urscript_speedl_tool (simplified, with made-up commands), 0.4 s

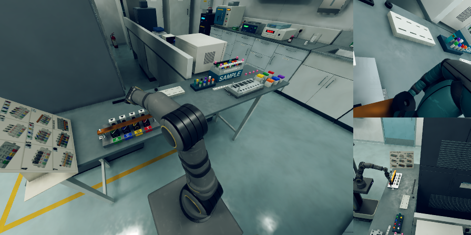R -140 480 511, -1 100 0, 44 0 90, 13, tips 13 21 104, 12 56 106, 5 38 53. Base. Camera 584, 0 72 70, 100 0 0

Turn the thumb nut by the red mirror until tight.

speedl(in_tool([0.002, -0.002, 0.001, 0.01, 0.00, 1.05]), a=5)
rq_move(211)
set_thumb([-0.009, -0.064, 0.023])
set_index([-0.012, 0.070, 0.030])
set_middle([0.000, 0.000, 0.000])
set_base([0.000, 0.000, 0.000])
